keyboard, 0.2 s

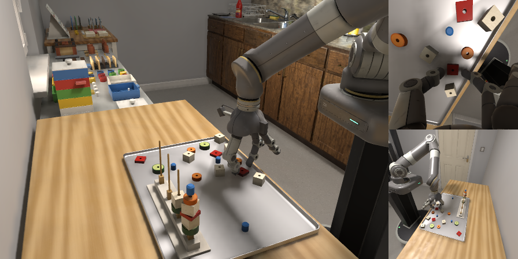R 145 483 771, 0 100 0, 75 0 66, 37, tips 0 -32 176, 30 125 156, 0 29 178, -30 122 159. Base. Camera 519, 0 44 90, 100 -1 0

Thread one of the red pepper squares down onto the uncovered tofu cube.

> f8 x10 thumb 0 6 0 middle 0 -4 0
